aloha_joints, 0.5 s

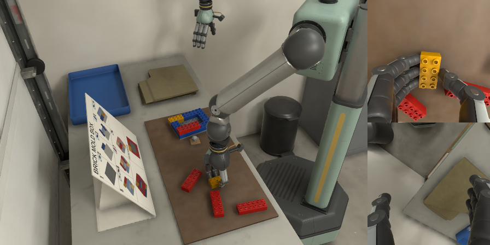R joints 127 -1 -120 78 -69 42 77, 559 23 233, 0 0 -100, 0 100 0, 126, tips 0 -75 145, 23 74 147, 0 74 147, -23 74 147. L joints 29 124 -74 116 -43 11 53, 186 623 32, -1 0 -100, -78 63 1, 29, tips 0 24 146, 23 -22 147, 0 -22 147, -23 -22 147. Torso joints 671. Base. Camera -160 1326 938, 43 -64 -64, -85 -52 -6
[0.506, 2.168, -1.296, 2.022, -0.749, 0.197, 0.919, 0.23, 0.000, 0.024, 0.146, 0.023, -0.022, 0.147, 0.000, -0.022, 0.147, -0.023, -0.022, 0.147, 2.209, -0.021, -2.088, 1.354, -1.198, 0.733, 1.345, 1.00, 0.000, -0.075, 0.145, 0.023, 0.074, 0.147, 0.000, 0.074, 0.147, -0.023, 0.074, 0.147, 0.671, 0.000, 0.000, 0.000]

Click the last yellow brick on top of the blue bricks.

[0.509, 2.226, -1.240, 2.052, -0.792, 0.242, 0.930, 0.08, 0.000, -0.010, 0.127, 0.023, -0.003, 0.139, 0.000, -0.004, 0.140, -0.023, -0.004, 0.140, 2.208, -0.019, -2.088, 1.356, -1.198, 0.731, 1.345, 1.00, 0.000, -0.075, 0.145, 0.023, 0.074, 0.147, 0.000, 0.074, 0.147, -0.023, 0.074, 0.147, 0.671, 0.000, 0.000, 0.000]
